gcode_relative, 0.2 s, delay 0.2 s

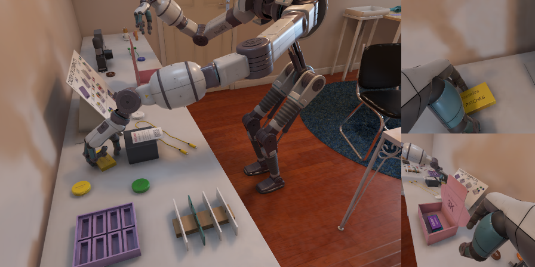R 704 -389 1079, -3 33 -94, 74 64 20, 22, tips 21 29 153, 22 87 155, 8 54 93. L 1020 447 840, 8 -15 -99, -92 -40 -1, 48, tips 21 -8 153, 21 -100 154, 9 -54 93. Base. Camera 905 1279 1448, -25 -79 -56, -95 32 -2

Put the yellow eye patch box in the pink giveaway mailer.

T1 G91 G1 X0.0 Y0.0 Z0.0 A0.0 B0.0 C0.0 S21.6
T2 G91 G1 X0.0 Y0.0 Z0.0 A0.0 B0.0 C0.0 S28.6
T2 M100 (thumb) -0.8 -1.7 -0.2
T2 M100 (index) 0.0 2.8 0.0
